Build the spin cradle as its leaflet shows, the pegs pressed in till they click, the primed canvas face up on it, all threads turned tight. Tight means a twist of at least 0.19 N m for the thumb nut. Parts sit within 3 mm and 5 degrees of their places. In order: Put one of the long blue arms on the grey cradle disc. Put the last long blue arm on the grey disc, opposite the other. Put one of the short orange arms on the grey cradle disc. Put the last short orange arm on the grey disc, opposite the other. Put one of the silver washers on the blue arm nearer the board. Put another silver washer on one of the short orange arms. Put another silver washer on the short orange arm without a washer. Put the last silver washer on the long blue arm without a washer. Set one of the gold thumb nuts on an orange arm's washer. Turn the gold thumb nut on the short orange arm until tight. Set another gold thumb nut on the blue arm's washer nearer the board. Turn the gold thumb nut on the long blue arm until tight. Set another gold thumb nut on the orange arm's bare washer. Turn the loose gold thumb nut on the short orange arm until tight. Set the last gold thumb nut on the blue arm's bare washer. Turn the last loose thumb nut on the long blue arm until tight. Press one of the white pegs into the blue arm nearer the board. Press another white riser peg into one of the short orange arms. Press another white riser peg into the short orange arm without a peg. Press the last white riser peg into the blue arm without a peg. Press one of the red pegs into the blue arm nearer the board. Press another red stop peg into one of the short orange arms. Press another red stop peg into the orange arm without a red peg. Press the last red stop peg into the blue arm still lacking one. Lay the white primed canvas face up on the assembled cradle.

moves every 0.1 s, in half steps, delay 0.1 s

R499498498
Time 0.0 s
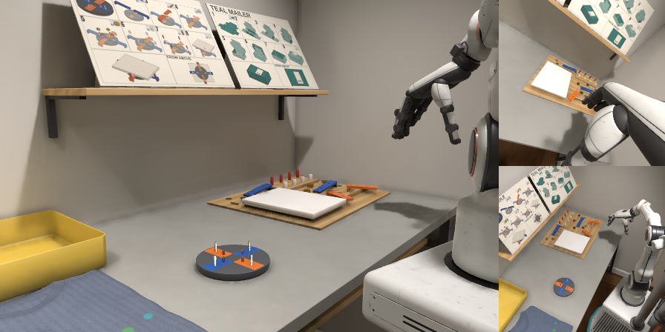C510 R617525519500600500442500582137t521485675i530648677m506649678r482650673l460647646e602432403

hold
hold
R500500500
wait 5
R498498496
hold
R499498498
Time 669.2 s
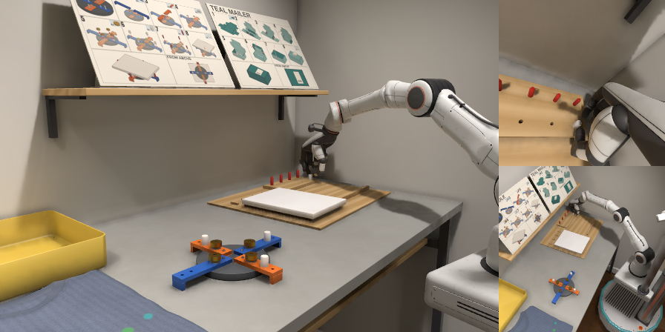C510 R562580649500600500457500590013t524543654i525591656m509561605r486556593l470555584e622502527

R498508496
hold
R502498499
Rt500503500i500498500
Rt500505500i500496500
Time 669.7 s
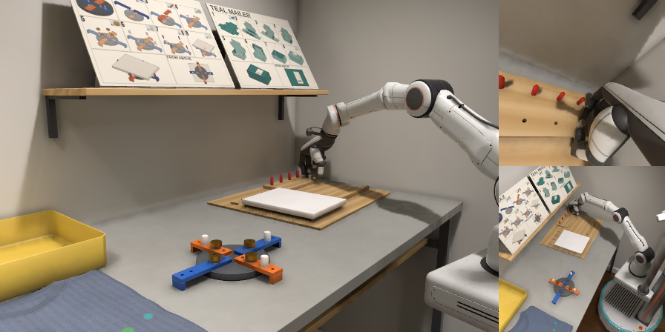C510 R562583648501600500457500590012t524543654i525591656m509561605r486556593l470555584e622502527

Ri500495500
Ri500495500
Rt500502500i500495500
Ri500495500
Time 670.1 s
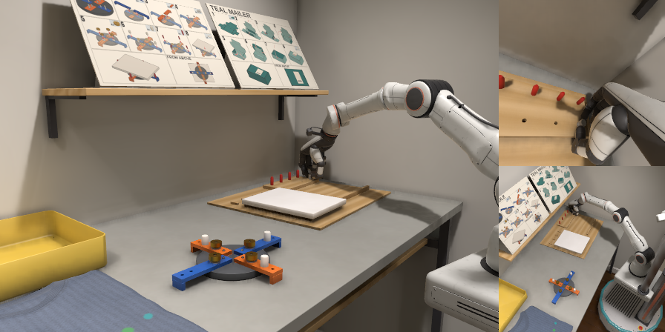C510 R562582648501600500457500590005t524548654i525586657m509561605r486556593l470555584e622502527

Rt500502500i500495500
Rt500499501i500498500
Rt501508496i502492495m500500498r500501499l501500499
Rt503518491i504483490m500500496r500500496l501501496
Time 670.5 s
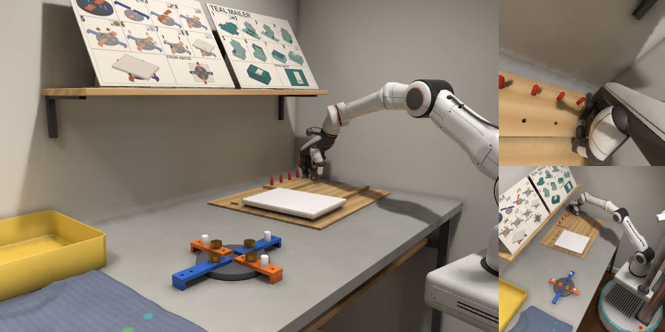C510 R562582648501600500457500590003t524548655i525583657m509561605r486557593l470555584e622502527

Rt504525487i505477486m500500495
Rt504522489m500500495r500500496l501501496
Rt504523488i504477486m500500496r500500496l501501497
Rm500500496r500500496l501501497
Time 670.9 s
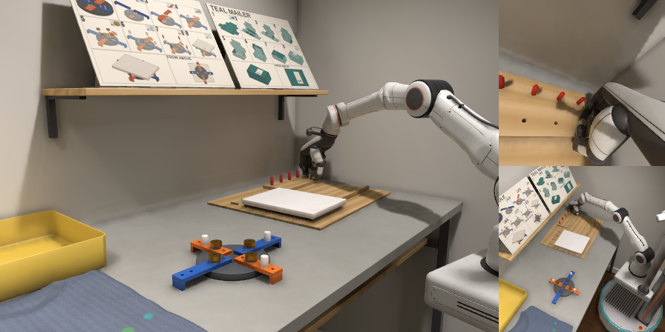C510 R562583648501600500457500590000t524551653i526581656m509561599r486557588l470557580e622502527

Rm500500496r499501496l500501497
R501496497m500500496r499501496l500500497
R501482497m500500496r500501496l500501497
R500466496m500501496r500501497l500501497
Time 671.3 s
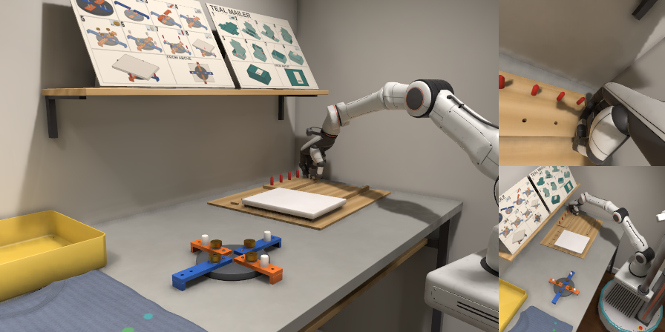C510 R562582648501600500457500590000t524551653i526581656m509562593r486557583l470558576e622502527

R493444481501494502500
R485434459500486500500m500502498r499502498l500501498
R471442425500476500500
R460464397498468501500
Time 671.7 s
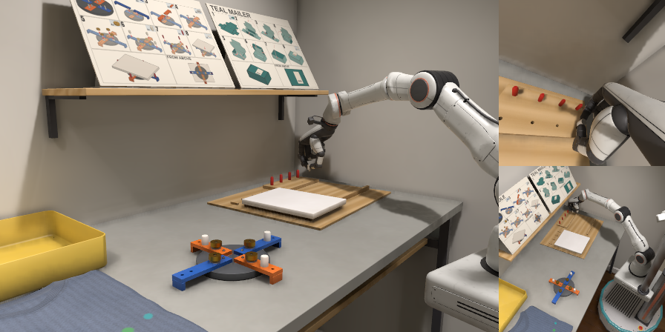C510 R559570642500600501451499587000t524551653i526581656m509563590r486559580l469559573e623497523

R456478386498464501500r500502499
R455482384497464499500
R455482382497464499500
R455482382498462501500
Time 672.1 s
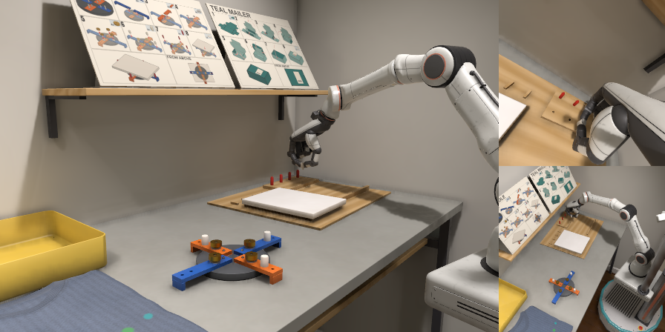C510 R547565614500600501427499568000t524551653i526581656m509564589r486561579l469559572e625480506

R455484382496462502500
R455484382496462500500
R453484383496462500500
R454484380496462502500
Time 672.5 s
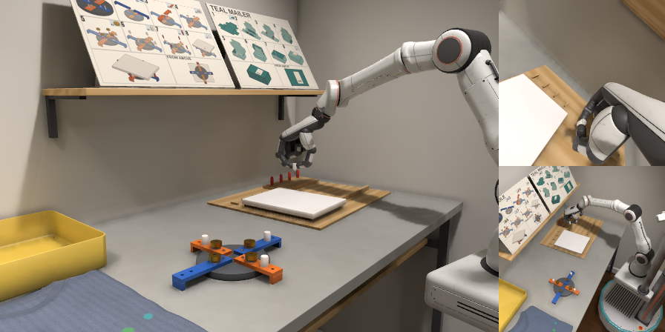C510 R537562589500600502410499545000t524551653i526581656m509564589r486561579l469559572e626473495

R455488382496462502500
R455490382497460499500
R453492383497462499500
R453492383496462500500
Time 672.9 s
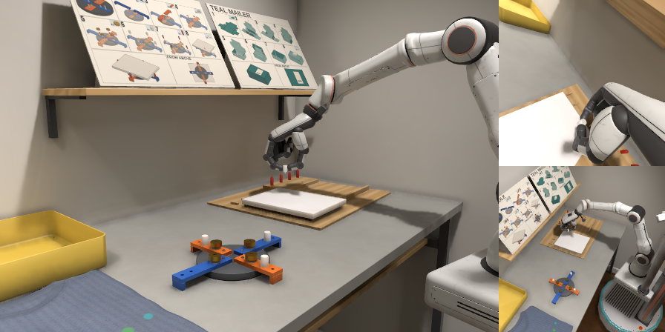C510 R526559563500600502401500517000t524551653i526581656m509564589r486561579l469559572e627470486

R455494382496462500500
R455496382496462500500
R455498382496462502500
R455500382496462502500
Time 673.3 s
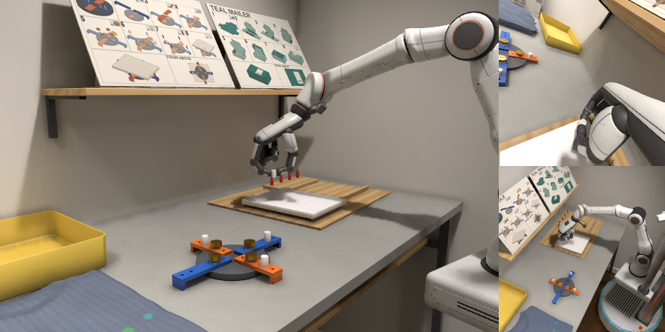C510 R517559540500600502400500492000t524551653i526581656m509564589r486561579l469559572e625469482

R455502382498462501500
R454504385497462499500
R453506383496462500500
R455508382496462502500
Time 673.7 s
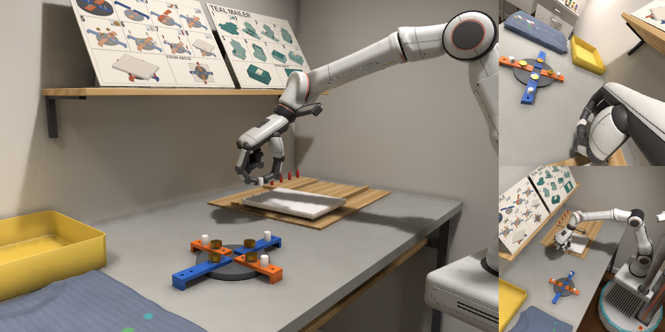C510 R506559515500600502407501463000t524551653i526581656m509564589r486561579l469559572e621469478

R455510382498462501500
R455510382498462501500
R454512385496464502500
R455514382496462502500
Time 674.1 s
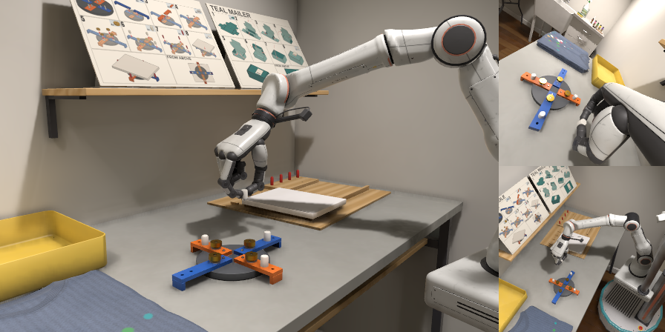C510 R495562489500600502421501438000t524551653i526581656m509564589r486561579l469559572e613472475

R455516382498462501500
R454516385498464501500
R453516383498462501500
R453516383496462502500
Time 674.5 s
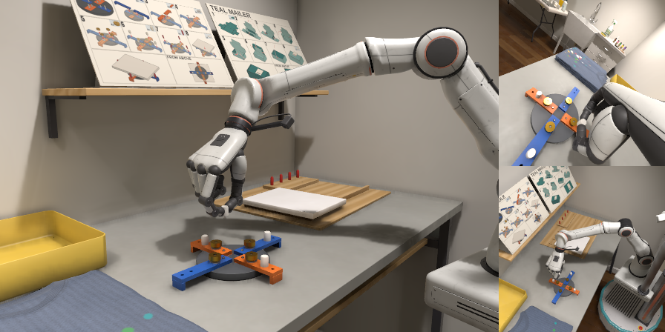C510 R483566460500600501445501416000t524551653i526581656m509564589r486561579l469559572e597481470

R453516383496464502500
R456518386498464501500
R463528405498470501500
R473536429498478501500
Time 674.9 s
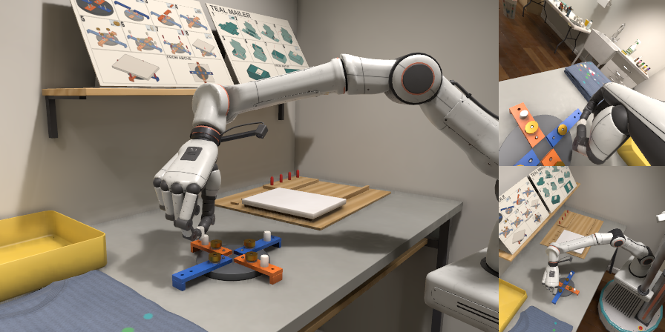C510 R473570436500600501469501405000t524551653i526581656m509564589r486561579l469559572e582496463

R486538462498488501500
R496532487
R500518500
hold
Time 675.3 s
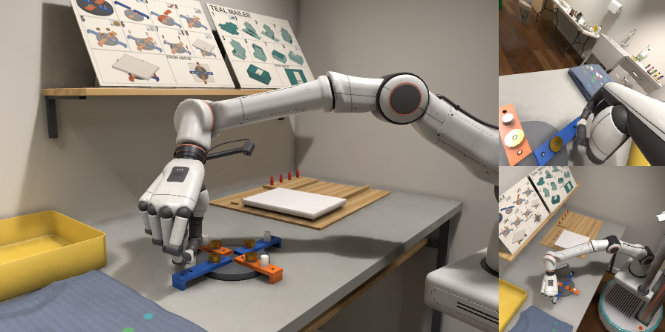C510 R471577431500600501475501403000t524551653i526581656m509564589r486561579l469559572e577502461

hold
hold
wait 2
R505498502
hold
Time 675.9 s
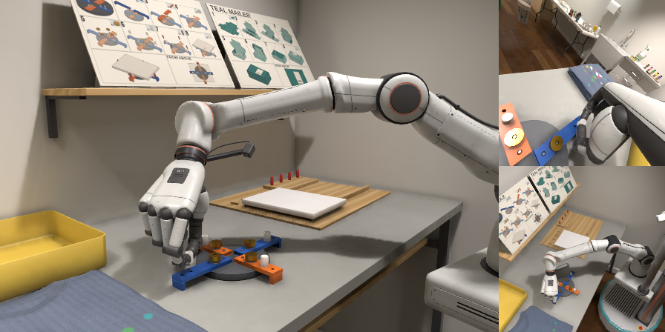C510 R471577431500600500474500403000t524551653i526581656m509564589r486561579l469559572e578501461

hold
hold
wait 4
R505502497
R505506497
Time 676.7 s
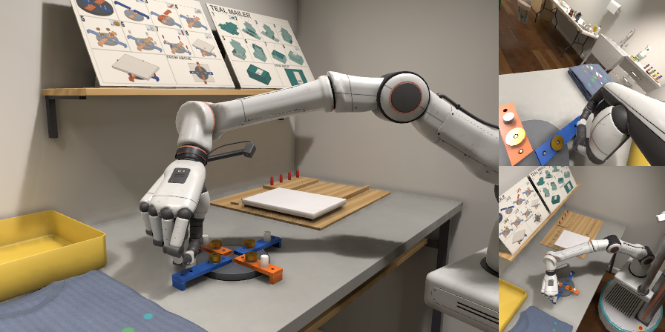C510 R471577431500600500474500403000t524551653i526581656m509564589r486561579l469559572e578501461

R504506500
R503506501
R503506501
R502506499
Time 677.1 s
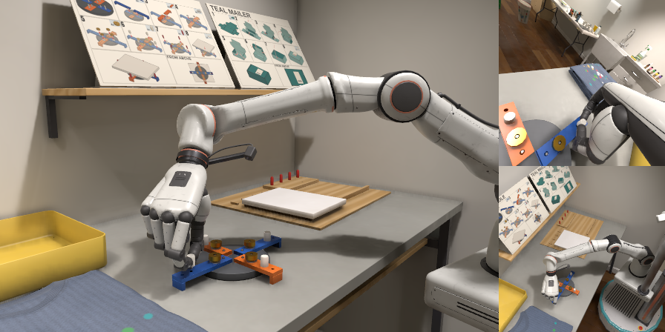C510 R472579431500600500474500403000t524551653i526581656m509564589r486561579l469559572e578501461

R502506499
R504506500
R502498499
R502496499
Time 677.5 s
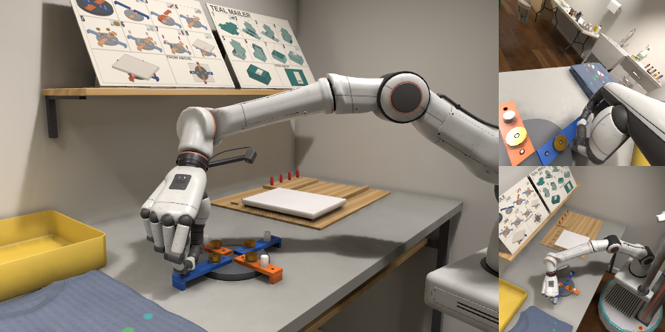C510 R472580431500600500474500403000t524551653i526581656m509564589r486561579l469559572e578501461

hold
hold
R503498501
Rt505524488
hold
